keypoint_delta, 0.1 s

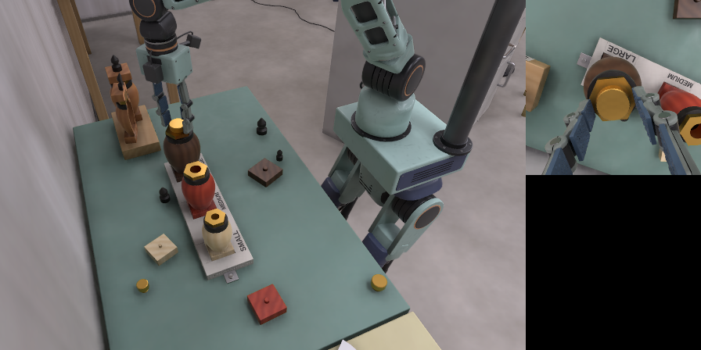R -204 584 774, 1 100 -1, 89 -1 -46, 50. Base. Camera 1673, 0 70 71, 100 0 0

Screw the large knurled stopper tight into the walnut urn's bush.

R501500500487500469512500534 B500500500
